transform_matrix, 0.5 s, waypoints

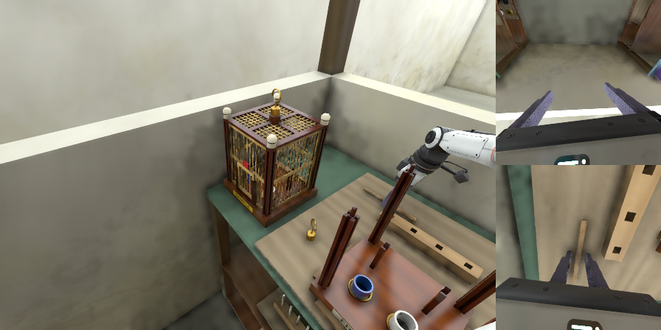R 442 -690 30, 17 4 -99, -18 98 1, 34. L 341 383 430, 47 18 -87, -35 94 0, 128. Base. Head -25 37. Camera 149 -37 588, 72 -34 -60, -42 -91 0
right matrix: -0.969 -0.182 0.167 0.442 -0.178 0.983 0.038 -0.690 -0.171 0.008 -0.985 0.030; gripper: 0.034
left matrix: -0.812 -0.347 0.470 0.341 -0.300 0.938 0.175 0.383 -0.501 0.001 -0.865 0.430; gripper: 0.128
base: 0.000 0.000 0.000
head: -0.434 0.647

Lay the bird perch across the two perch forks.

right matrix: -0.969 -0.181 0.167 0.442 -0.177 0.983 0.037 -0.690 -0.170 0.006 -0.985 0.030; gripper: 0.000
